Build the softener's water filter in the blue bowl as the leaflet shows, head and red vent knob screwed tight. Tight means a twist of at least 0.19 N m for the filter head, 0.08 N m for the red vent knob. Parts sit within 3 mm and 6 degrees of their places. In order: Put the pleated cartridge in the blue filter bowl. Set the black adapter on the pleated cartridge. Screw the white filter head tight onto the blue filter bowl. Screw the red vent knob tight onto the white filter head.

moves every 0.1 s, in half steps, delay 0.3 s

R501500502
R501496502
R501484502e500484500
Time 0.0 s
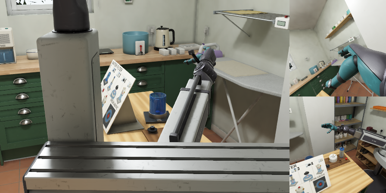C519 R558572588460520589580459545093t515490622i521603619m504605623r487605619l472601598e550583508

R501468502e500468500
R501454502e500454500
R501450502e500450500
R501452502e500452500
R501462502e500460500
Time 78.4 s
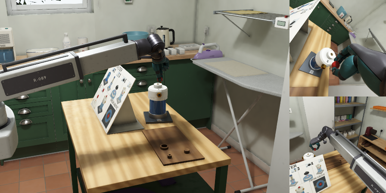C519 R520605620514599506504494600019t515530621i524564622m506565622r492528564l483531556e491563575

R500514522498492510500
R500506506
hold
hold
hold
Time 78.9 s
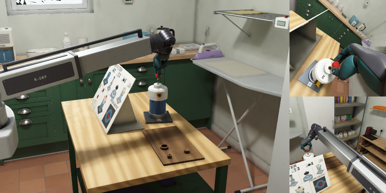C519 R519607635500600500484500599019t515530621i524564622m506565622r492528564l483531556e506561595

hold
hold
R503498497
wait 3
R501510497
R501520497
R503524497
R504518498
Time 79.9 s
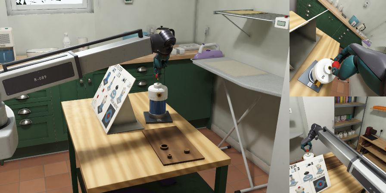C519 R519607635500600500484500599019t515530621i524564622m506565622r492528564l483531556e506561595

R502510499t501509498
hold
hold
hold
R501502497
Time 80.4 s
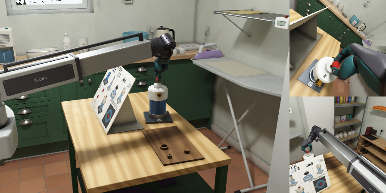C519 R520611635500600500484500599019t515530621i524564622m506565622r492528564l483531556e506565595

R501506497
R502510499
R502510499
R500510500
R501512497
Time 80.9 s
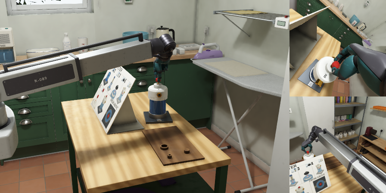C519 R520612635500600500484500599019t515530622i524564622m506565622r492528564l483531556e506565595

R502498499
R504494498
hold
hold
hold
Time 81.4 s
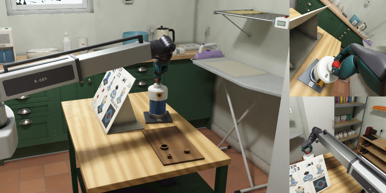C519 R519613635500600500484500599019t515530621i524564622m506564622r492528564l483531556e506567595

hold
R500500500
R501502502
R500502500
R499500498
hold
R500498496
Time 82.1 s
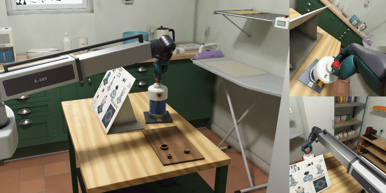C519 R520613635500600500484500599019t515530622i524564622m506564622r492528564l483531556e506566595

R502500495
hold
R504500498
hold
R504498500
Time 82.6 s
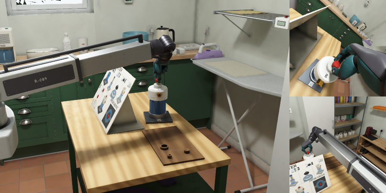C519 R519613635500600500484500599019t515530622i524564622m506564622r492528564l483531556e506566595

R503500501
R501500502
R498500501
R499498498
hold
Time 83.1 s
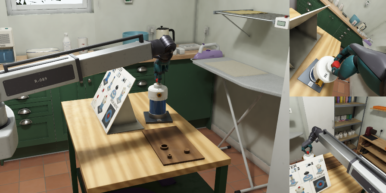C519 R520613635500600500484500599019t515530622i524564622m506564622r492528564l483531556e507566595

hold
R501500497
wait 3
R501502497
R501506497
R502508499
R502510499
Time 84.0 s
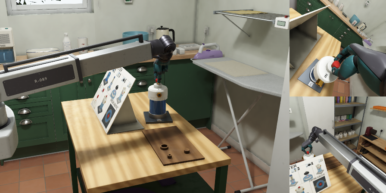C519 R520613635500600500484500599019t515530622i524564622m506564622r492528564l483531556e506566595

R502500499
R502498499t501510497i499494499m500496499
hold
hold
hold
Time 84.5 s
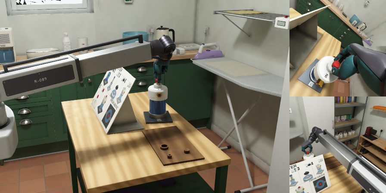C519 R519614635500600500484500599019t515530622i524564622m506564622r492528564l483531556e506567595

hold
R502488499
R502478499
R501480497
hold
hold
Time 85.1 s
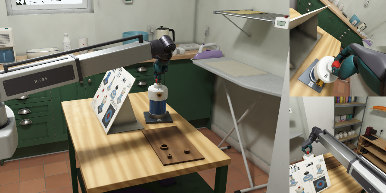C519 R520613635500600500484500599019t515530622i524564623m506565622r492528564l483531556e506566595

hold
hold
R502500499501506508500
R504500500502514514500
R506500500501518517500
R504500498502516516500
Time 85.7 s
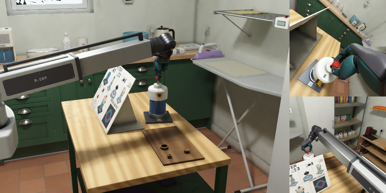C519 R519610635499600500485500599019t515530622i524564623m506565622r492528564l483531556e506564595

hold
hold
R502498499500500500500
hold
hold
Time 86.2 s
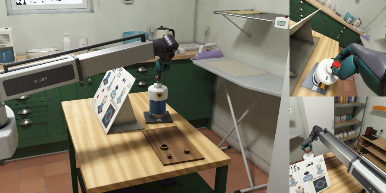C519 R520611635488599502496497600019t515530622i524564623m506565622r492528564l483531556e509565594

hold
R501502497
R499506498
R499510498
R500510500
R502510499
R501508497
R501506497
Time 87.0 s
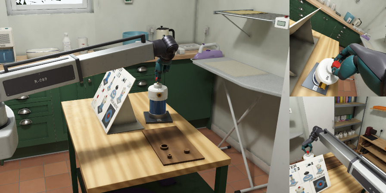C519 R520612635488599502496497600019t515530622i524564623m506565622r492528564l483531556e509566594

R501504497
R502506499
R502506499
R502506499
R499506498
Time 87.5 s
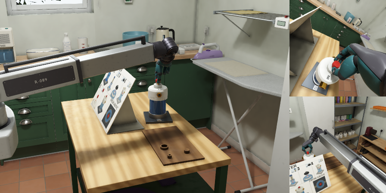C519 R520614635488599502496497600019t515530622i524564623m506565622r492528564l483531556e509568594

R499508498
R502508499
R502500499
hold
hold
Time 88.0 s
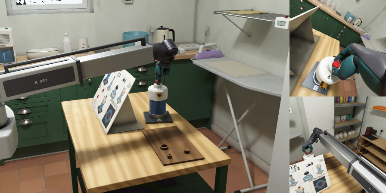C519 R520616635488599502496497600019t516530622i524564623m506564622r492528564l483531556e509570594

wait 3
R501500497498546501500
R501500497498590501500
R498500496500610500500t499511496i499493498
R498500496502612499500
R498500496501612497500t501511497
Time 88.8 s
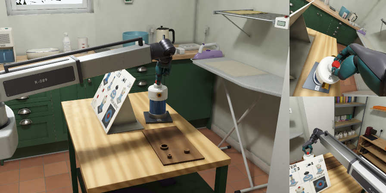C519 R520616635488599504517498598019t516530622i524564623m506564622r492528564l483531556e506570593

R497500499499612498500m499495499
R497500499499612498500
R498500501499612498500
R500502500497612499500
R500502500497612499500
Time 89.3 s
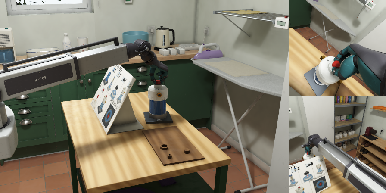C519 R519616635496599513592498538019t515531621i524564622m506565623r492528564l483531556e479570597

R500502500498614501500
R501502502498608501500t501508498i499495499m500497499
R500500500498574501500t500503500i500498500m500499500
R502500499t500500499i500501500m500501500r500500501
R501500497497486503500t501500500r500500501
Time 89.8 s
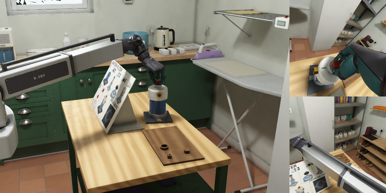C519 R519616635509599510582498443019t515530622i524564622m506564623r492528564l483531556e471570622

R504500498495452504500t501499500i500501500m500501500r500500499
R506498498493416505500i500501500m500501500r500500499
R506496498492392506500t500497500i500503500m500503500r499500500
R504494498489380505500t499497500m500503500r500500501
R504492498490378502500i500501500l500500501
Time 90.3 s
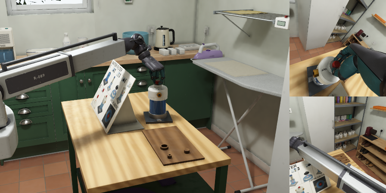C519 R519616635508599507582498443022t515528622i525566623m506566623r492528565l483531557e474570628

R502494499494378500500t500499500i500501500r500500504l500499505
R504496498496376500500i499501500m500501500r499502509l500500509
R504496498499376498500i499502500m501501500l500500506
R504498498502378499500r500502506l500501507
R502498499503378501500r500501503l500501506
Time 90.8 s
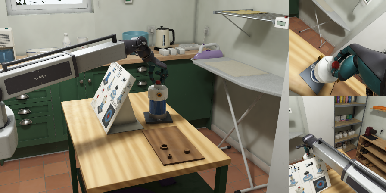C519 R519615635499600500589501545028t515525622i525568623m506569623r492528568l483531560e476568606

R503498501503380503500t500502500m500498500r500501503l499501506
R503498501503400503500t500505500i500497500m500495500
R504498498503426503500t500505500m500495500l500501502
R501498497503458501500t500500499i500497500m500495500
Rt500499500i500497501
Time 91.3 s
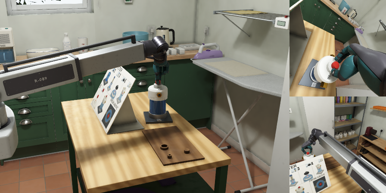C519 R519615636501600499503501600028t515526622i524570623m506569623r491531578l482532570e498567595

Ri500497500
Rt500501500i500498500
R502500499499508503500t500506499m500497499r500499498l501500499
R502500499498548501500t500507498m500496498r500499496l501499496
R501500497500592500500t501507498i499498499
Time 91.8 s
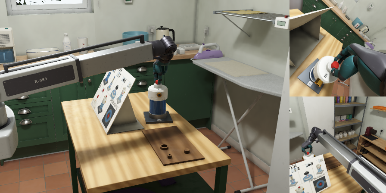C519 R519614635501600500478500597023t515527622i524565623m506564623r491532578l482532570e507567596

R499498498500616500500t501508498i499496499m500496499r500499496l502499496
R499498498500622500500t502509498m499495499r500499496l502500496
R499498498501622497500t502510497i500495499m499494498r500499496l502500496
R497500499501622497500t502511497r500499496l501499496
R498500501499620498500t502512496i499494498m500493497r500499496l500499496
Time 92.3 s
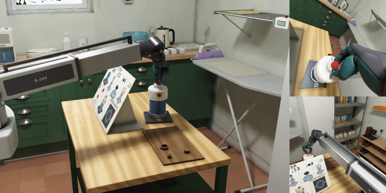C519 R520615635499600499542501591020t514529622i523565623m507563623r492530574l483531565e494568595

R500500500497620499500r500499496
R501498502497622499500t503511497r500499496l500500498
R501498502497622499500r500499496l500501498
R503500501497622499500
R503498501497614499500t503509497i499496499m500495498r500500498
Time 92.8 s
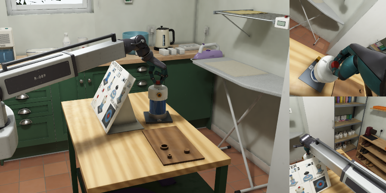C519 R520615635499600501600501505018t514530621i523564622m506562623r492529569l483530559e475568610

R503498501497578499500t501503499i500499500m500499499r500500501l500500501
Rt501500500i500501500m500501500
R502498499498486501500t501499500
R502498499498452501500i500501500m500501500l500499501
R502500499500416500500t500499500i500501500
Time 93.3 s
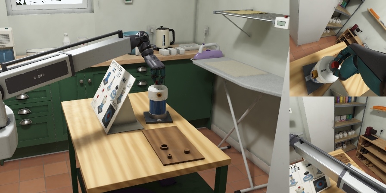C519 R519615635500600501568500426020t513529622i523565622m506563623r492528567l483531558e480567634

R504500498502392499500t500497500i500503500m500502500
R501498497502380499500i500502500
R501498497502378499500i500501500
R501498497502376499500m500504500r500501505l501500504
R503500497502378499500t501500500i500501500r500502506l500501508
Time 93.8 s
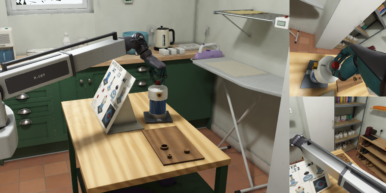C519 R520615636499600500598501481025t514526622i523567622m506566623r492528567l483530559e475568622

R504500498504378500500r500501504
R502500499504378500500i500502501r499501503
R502498499503378501500r499501503l500501503
R502498499503382501500t500502500i500502500m500498500r499502504l500502505
R504498498503400503500t500505500i500497500m500495500
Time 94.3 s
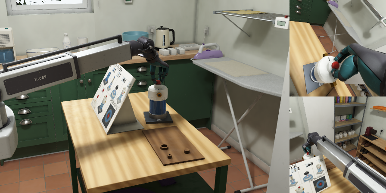C519 R519615636500600499561501579029t515525622i523569622m506570623r492529573l483531565e483568599

R501500497502426504500i500494500m500495500l500501503
R501500497502460504500t500499500i500495500m500495500
Rt500501500i500498500m500499500
Rt500506498i500498499m500498499r500499498l500500499
Rt501513497i499494499m500495498r500499496l501499497
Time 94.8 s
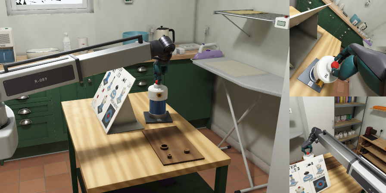C519 R519615635501600500480501598023t515528622i523566623m506565623r491532578l482532570e506567596

R500500500500508500500t501515496i499493499m500494498l502499496
R500500500500548500500r501499496l502500496
R500500500498592501500i499493498m500495498r500499496l502500496
R499500498500616500500r500499496l501499496
R499500498500620500500r500499496l501499496
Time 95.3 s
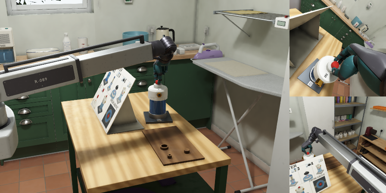C519 R520615635500600500483500599019t515529622i523564623m506563622r491531575l483531566e507568596

R499500498500622500500t503514496r500499496l500499496
R500500500499622498500m500494498r500499496
R500500500499622498500t504513496r500499496l500500498
R500500500499622498500r500500496
R500500500499622498500r500500496l500501499
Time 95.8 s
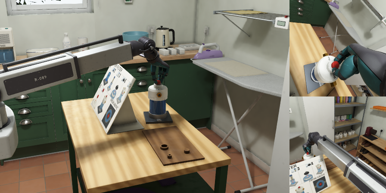C519 R519615635498600500576502565019t514530622i523564623m506563622r492529570l484530560e484568598

R500500500497622499500
R502500499497622499500
R503500501496616500500t502510497i499494499m499495498r500500498
R503500501496576500500t501503499i500498499m500499499r500500499
R502500499498532501500t500499500i500501500m500501500r500500501
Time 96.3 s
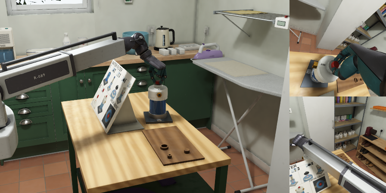C519 R519615635499600501593501463019t515530622i524565623m507563622r492529566l483531557e474568620

R501500497500488500500
R504500498500452500500t501499500i500501500m500501500
R502500499500416500500i500501500
R502500499500392500500t500497500i500503500m500503500
R501498497500380500500t500497500m500503500
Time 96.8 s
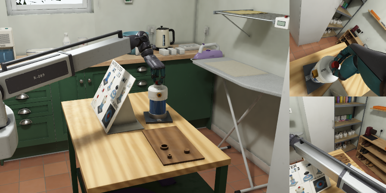C519 R519615635500600500574500433022t514528622i524566623m506565623r492529567l483531557e480568634

R501498497502378499500
R501498497504378498500m500502500r500500503l499501504
R503500497504378498500i500501500r500500505l500500508
R504500498502378499500r499502508l500500505
R504500498503378501500l500501507
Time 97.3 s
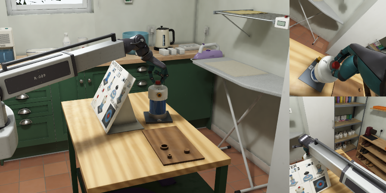C519 R519615636499600499597501525028t515525622i524569623m506569623r492529567l483531558e474568612

R502498499503378503500r500502505l500501506
R502498499503380503500t500502500i500499500m500499500r500501503l500501506
R502500499503400503500t500505500i500496500m500496500
R501500497503428503500m500496500
R501498497502460504500t500499500i500496500m500495500
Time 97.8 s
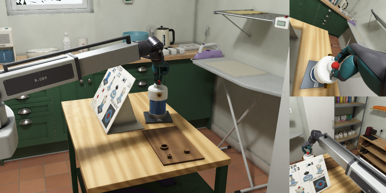C519 R519615636501600499521501598029t515525622i524570623m506570623r491531577l482532568e492568595

Rt500501500m500501500
Rt500506498m500499499r500500498l500501500
R502500499500500500500t501512497i499497499m500496499r500499496l501500497
Rt501515496i499495499m500493498l501499496
R500500500500508500500t501514496r500499496l501499496
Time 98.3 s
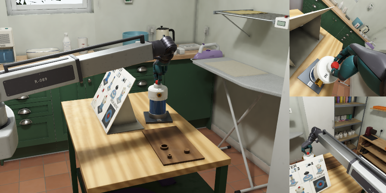C519 R519615636500600500477500597023t515527622i524565623m506566623r491531578l482532570e508568596

R500500500500548500500i499494499r500499496l501499496
R500500500500592500500r500499496l501500496
R500500500500616500500r500499496l501500496
R502500499500622500500t502514496r500499496l501500496
R502500499500622500500i500495499r500499496l500500496
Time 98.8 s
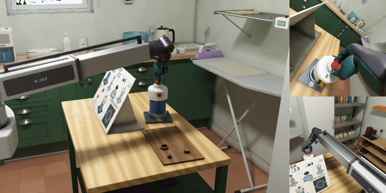C519 R520615635500600500499500600019t515529622i523564623m507563622r491530573l483531563e504568595

R500500500499622498500r500499496
R500502500499622498500r500500496
R500502500499622498500
R502502499499622498500m499494498r500500497
R502502499497622499500
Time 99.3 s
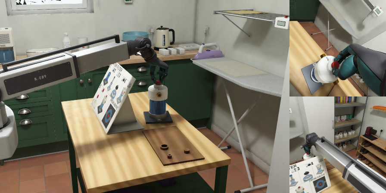C519 R519615635499600500588501547019t514530622i524564623m507564622r492528567l483531558e480568601

R502502499497622499500
R502502499497616499500t502509497i499495499m500496499
R504500498497578499500t501503499i500498499m500499499r500500499
R504500498496532502500t500499500i500501500m500501500r500500501
R504500498498488501500
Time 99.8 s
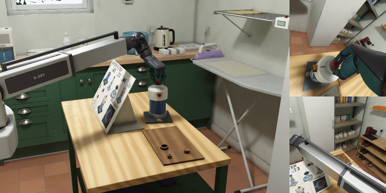C519 R519615635500600501583501444018t514530622i524564623m506564622r492528565l483531557e476568626

R504500498500452500500t501500500i500501500m500501500
R501500497500418500500t501499500i500501500m500501500r500500499
R501500497500392500500t500497500i500503500m500503500
R501500497500380500500t499496500i500504500m500503500
R501498497502378499500r500501500
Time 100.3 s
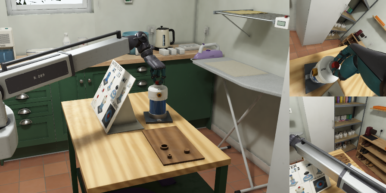C519 R520615636500600500583500444022t514528622i524565623m506566622r492528567l483531557e478568631

R502498499504376498500t500499500r500500503l500500502
R502498499504378498500t501500500m501501500r500500503l499500509
R503500497503378501500r499502506l499500506
R503500497503380501500r499502506l499501509
R502500499503376501500m500501500r500502506l500501506
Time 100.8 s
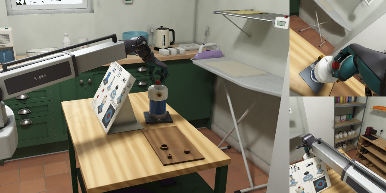C519 R519615636500600499589501546029t514524622i524569623m506569622r492528568l483531558e476568607

R502498499503380503500t500502500i499499500m500499500r500501505l500501506
R502498499503402503500t500505500i499496500m500496500
R502498499503428503500t500505500i500496500
R502500499502460504500t500502500i500496500m500496500
R502500499501484502500i500498500m500501500
